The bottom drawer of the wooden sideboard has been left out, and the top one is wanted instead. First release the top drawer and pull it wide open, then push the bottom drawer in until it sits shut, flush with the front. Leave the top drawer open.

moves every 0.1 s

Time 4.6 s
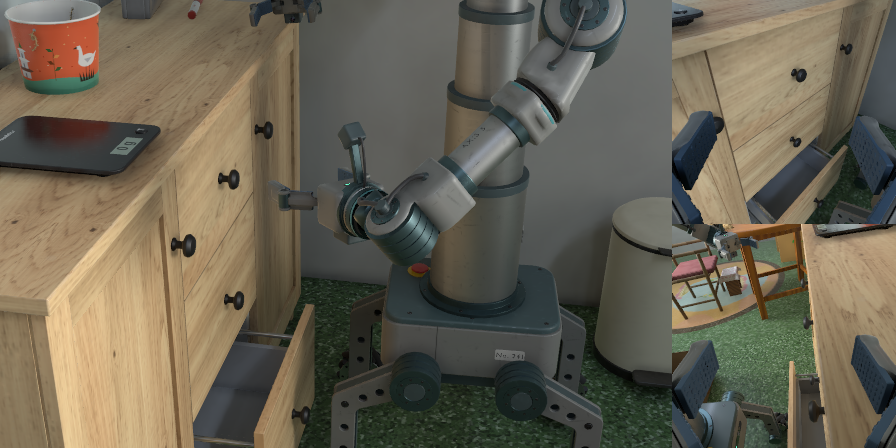C527 R474616682487513402402511514096e555578740 L489634538448512585586505552096e569574521

R501499501 L501498501
B495498500
B483494500
B469489500
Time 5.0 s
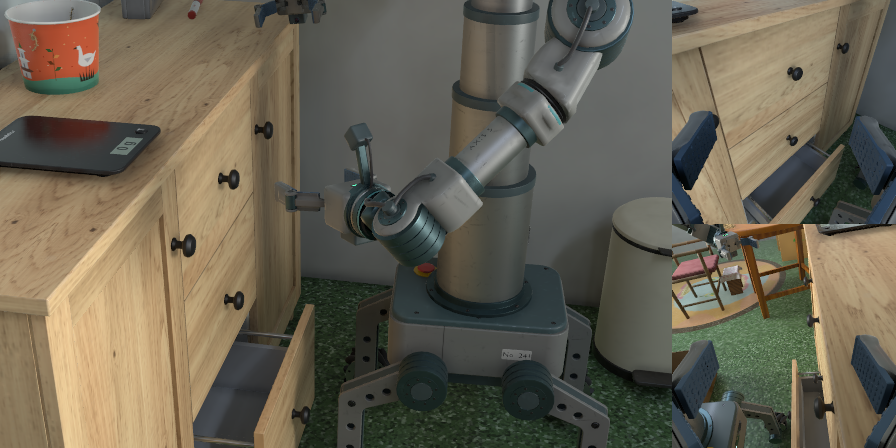C527 R478616683488514402402512514096e558578740 L493634539448512585586504551096e573574522

B460486500
L505496502 B461486500
B470490499
B486495499
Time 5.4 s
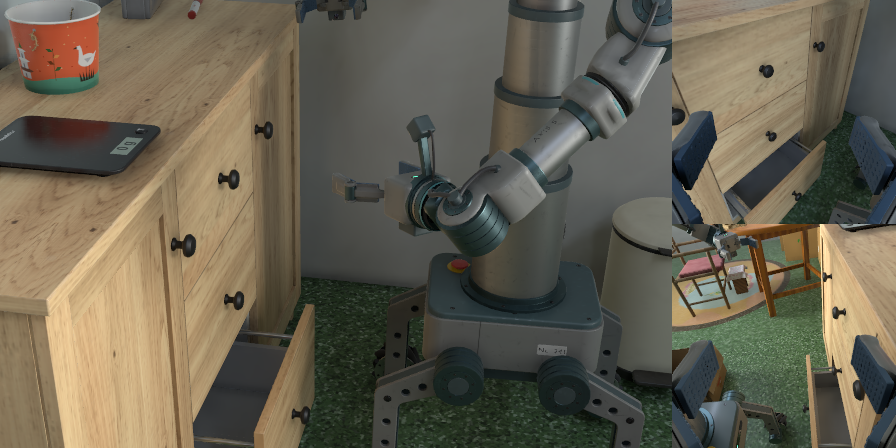C527 R496616688487513402402511515096e575577744 L511633543448512585586506551096e589574525

hold
hold
hold
R503497497
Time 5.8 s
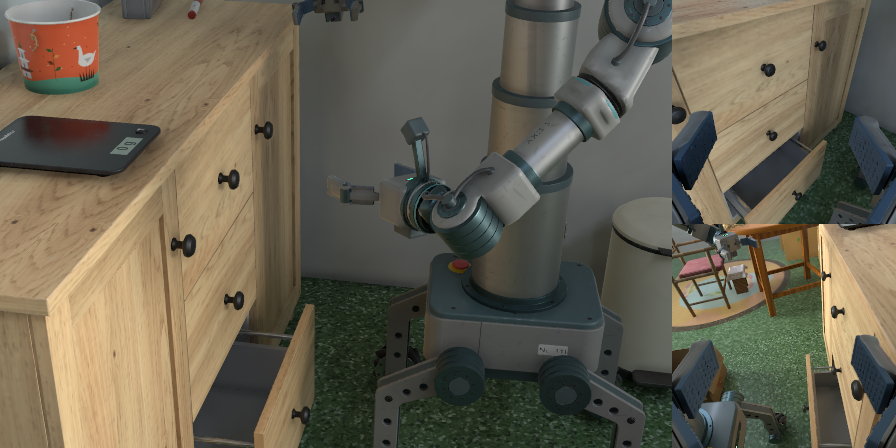C527 R494616686487513402402511514096e575578744 L509634542448512585586505551096e589574525

hold
hold
hold
hold
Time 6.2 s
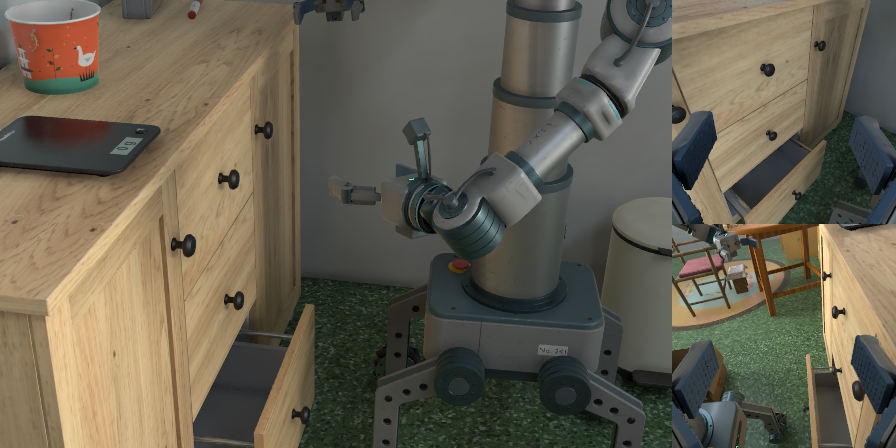C527 R494616687487513402402511514096e575578744 L509634542448512585586505551096e589574525

hold
L497503509499499500460
L492508519498498501460
L485512529498496501460
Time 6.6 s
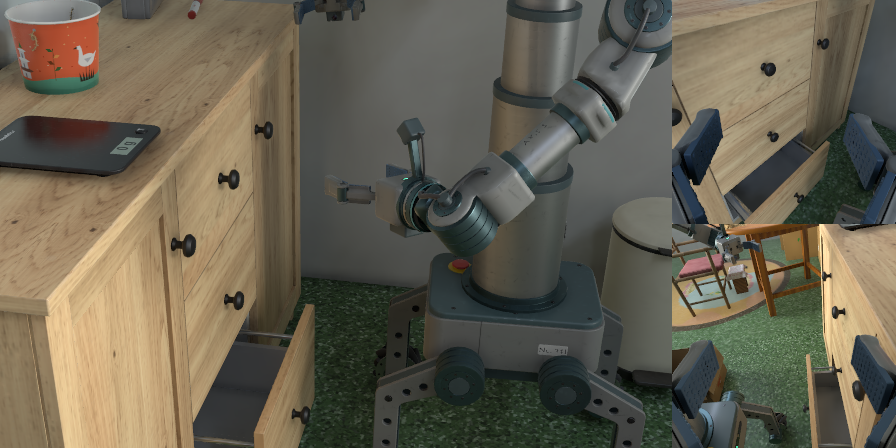C527 R494616687487513402402511514096e575578744 L507636546447513584585506552089e589575527

L480514535497494501460
L476516540496493502470
L475517542496493501500
L474517543496492500500
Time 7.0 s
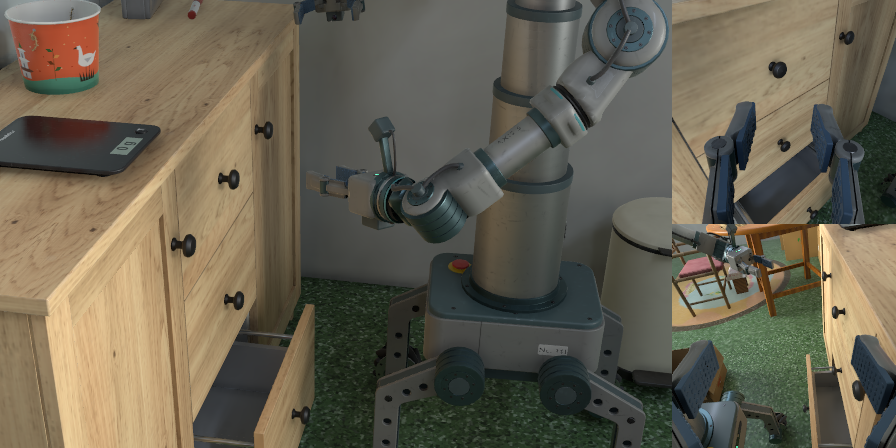C527 R494616687487513402402511514096e575578744 L495644566438516577579510561043e588582538

L474517543495491500500
L474517542494490500500
L472516542494490499500
L472516542495490499500
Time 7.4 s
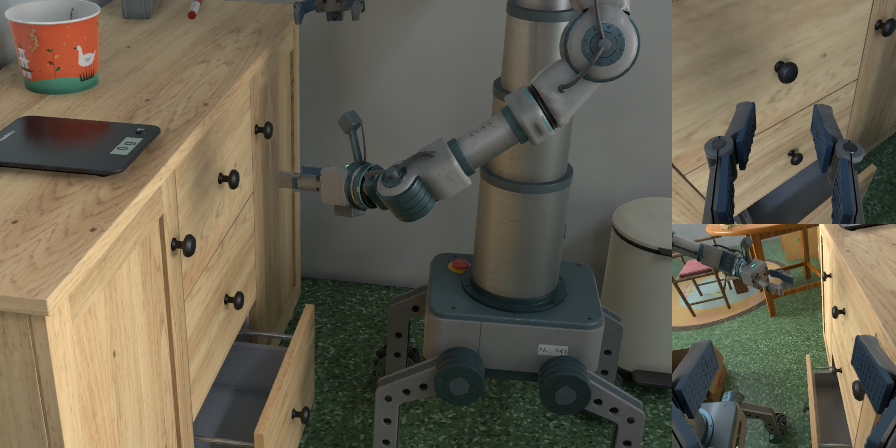C527 R494616687487513402402511514096e575578744 L483652585428521566569515571043e584589552

L472516540495490499500
L474515536496491498500
L477512530496493498500
L483509522497495498500
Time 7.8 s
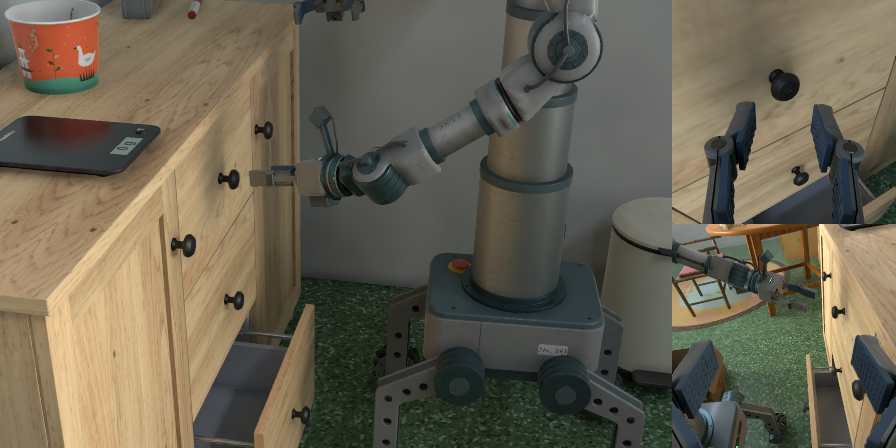C527 R494616687487513402402511514096e575578744 L471659600421526555560519577043e577594567

L489505515498496499500
L495502507
hold
hold
hold
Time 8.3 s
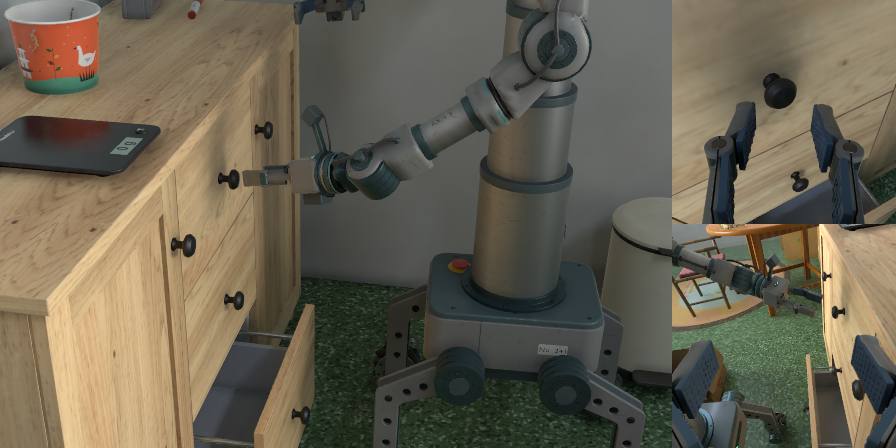C527 R494616687487513402402511514096e575578744 L469660603420527553558519579043e575594571

hold
hold
L501497499
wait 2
L501499499
hold
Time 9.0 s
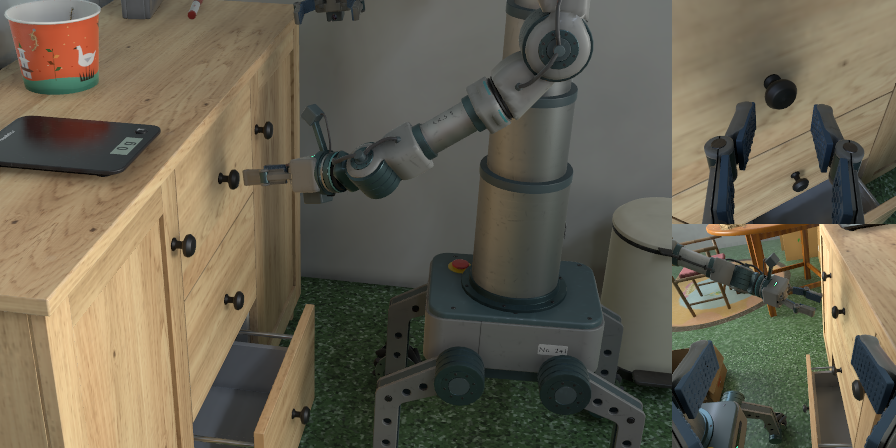C527 R494616687487513402402511514096e575578744 L469660603420527553559519579043e575594571

hold
L494501503
L486505508
L481506511
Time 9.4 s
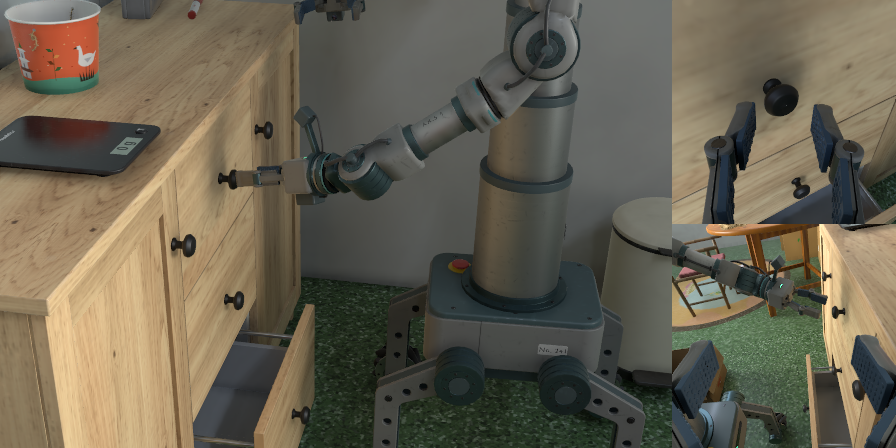C527 R494616687487513402402511514096e575578744 L465662605420527553559519579043e571594573

L481506512
L484504510
L488503507
L494501504
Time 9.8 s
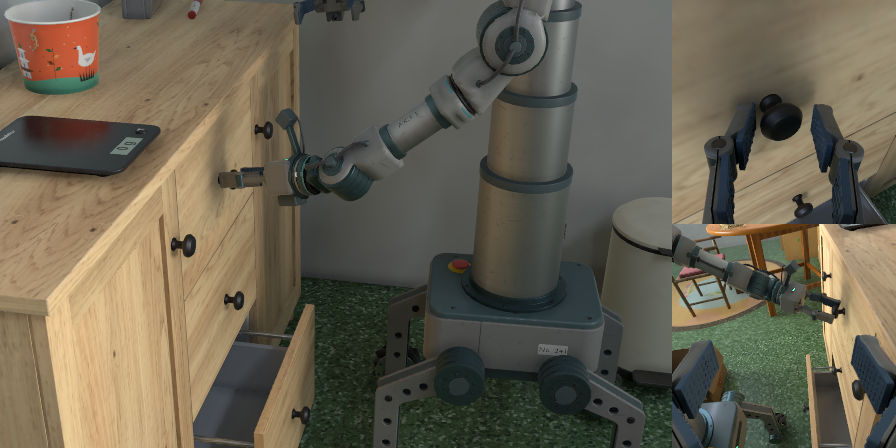C527 R494616687487513402402511514096e575578744 L459664609420527553558519579043e561594577

hold
hold
L501499499500500499460
L501499499500500499460
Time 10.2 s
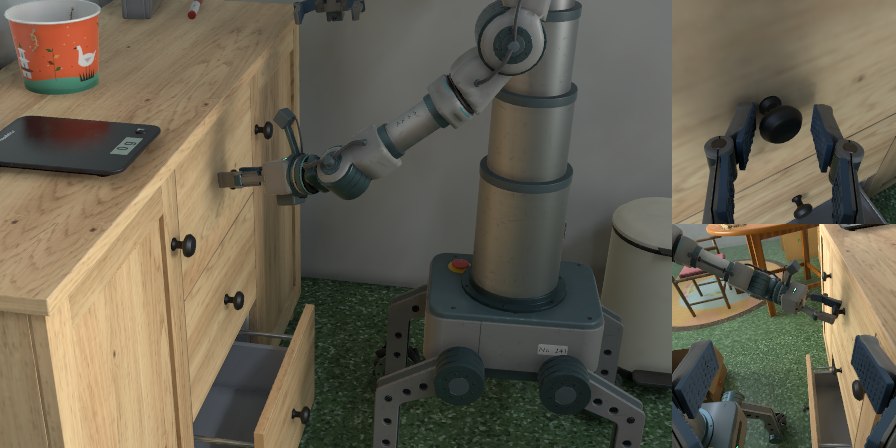C527 R494616687487513402402511514096e575578744 L459664609420528553559519579043e560594577

L501498499500500500460
hold
L501498499500500500460
hold
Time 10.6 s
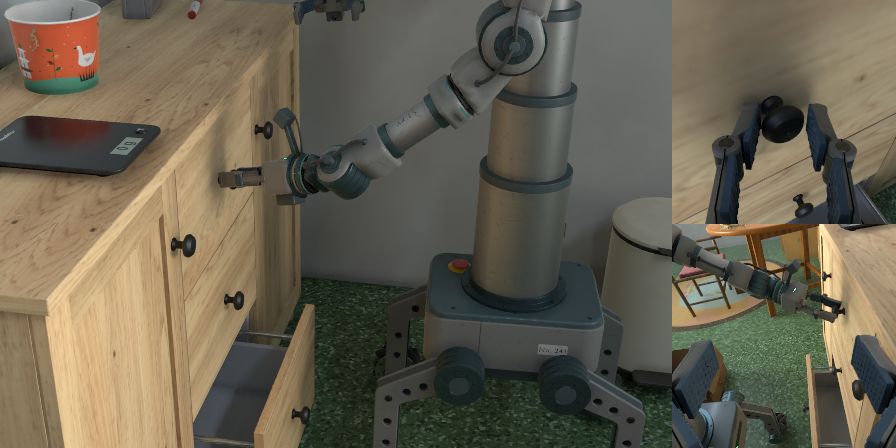C527 R494616687487513402402511514096e575578744 L458664609420528553558519579035e561594577

L502499501
L507499501
L515500500
L526500498
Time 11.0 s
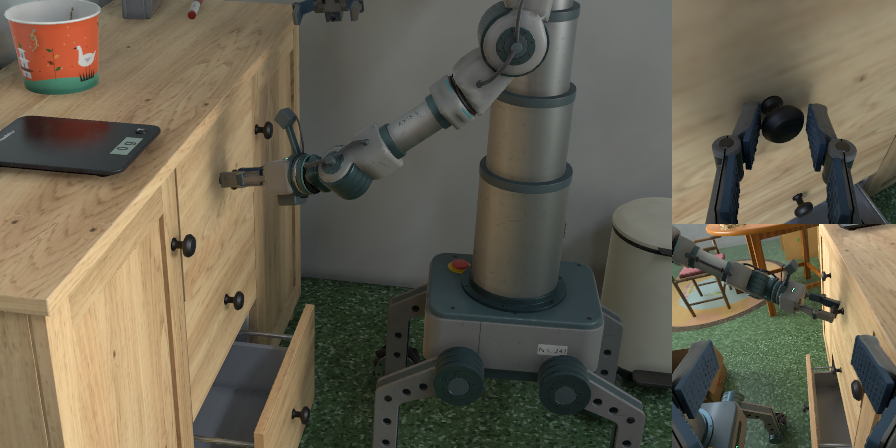C527 R494616687487513402402512514096e575578744 L460664609420528553558519579035e562594577

L538500496
L547500494
L552500494
L555500493
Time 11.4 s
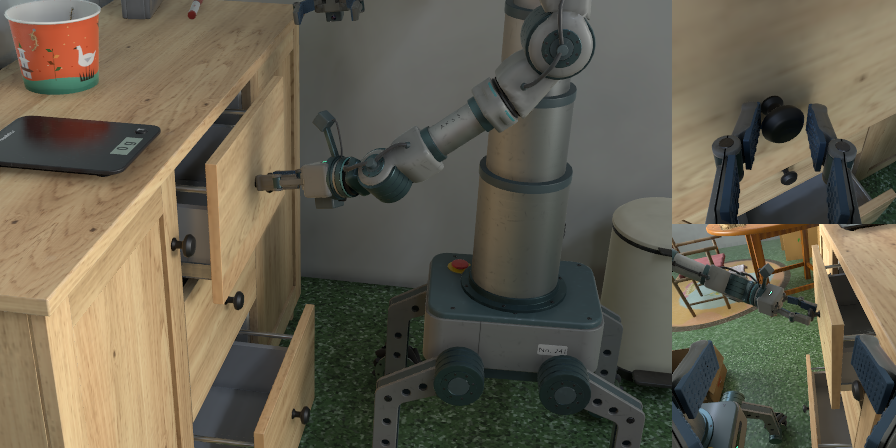C527 R494616687487513402402511514096e575577744 L476664606419528552558520579035e577594575

L556500493
L557500493
L557500493
L557500492
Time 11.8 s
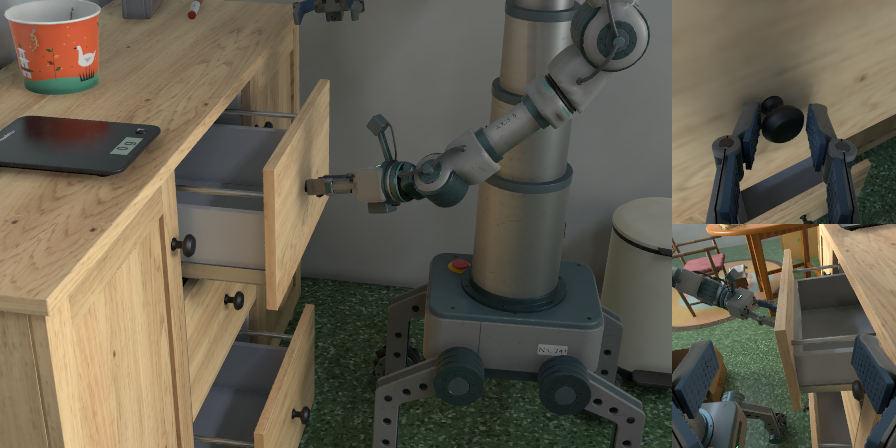C527 R494616687487513402402511514096e575577744 L497664602419528552558520579035e595591574

L557500492
L557501492
L557501492501501499500
L555501493
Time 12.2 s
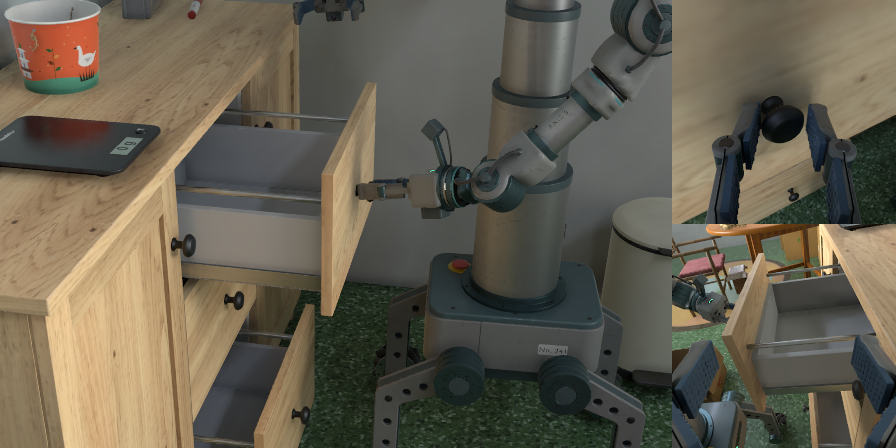C527 R494616687487513402402511514096e575578744 L518664598419527552558520579035e609586575

L552501493
L545501494
L538501495
L530501497
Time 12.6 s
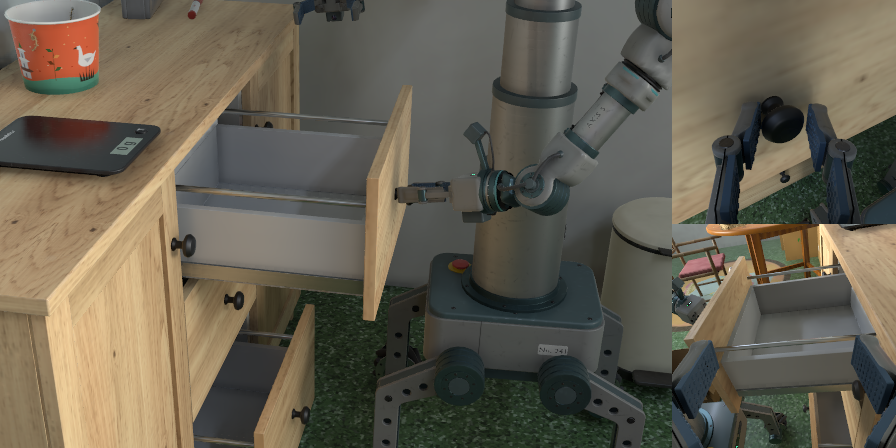C527 R494616687487513402402511514096e575578744 L531664595419527552558520579035e617581575

L524501498
L517501499
hold
hold
L501499500500500500500
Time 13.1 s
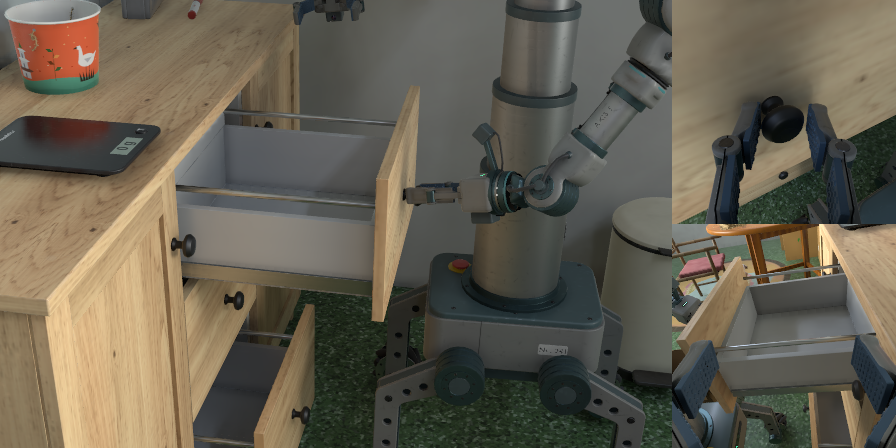C527 R494616687487513402402511514096e575578744 L534664594419527552558520579035e618580575

hold
hold
hold
L500499500
